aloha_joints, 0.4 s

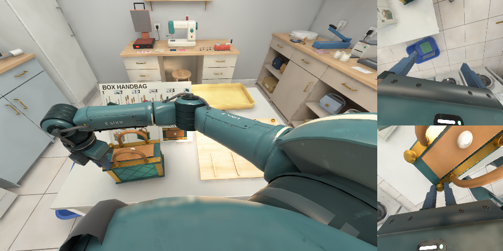R joints 73 -5 -79 73 -110 96 122, 439 102 150, 0 0 -100, -73 -69 0, 19. L joints 131 54 -113 79 -69 105 -120, 475 377 426, 0 0 -100, -61 79 0, 110. Torso joints 467. Base. Head -29 46. Camera 100 -39 576, 61 -34 -72, -49 -87 0
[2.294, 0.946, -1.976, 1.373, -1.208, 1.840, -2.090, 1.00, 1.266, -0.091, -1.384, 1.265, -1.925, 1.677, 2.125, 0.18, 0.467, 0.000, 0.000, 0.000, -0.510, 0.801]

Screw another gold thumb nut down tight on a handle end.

[2.294, 0.946, -1.976, 1.373, -1.208, 1.840, -2.090, 1.00, 1.268, -0.091, -1.382, 1.266, -1.924, 1.680, 2.134, 0.31, 0.467, 0.000, 0.000, 0.000, -0.508, 0.801]
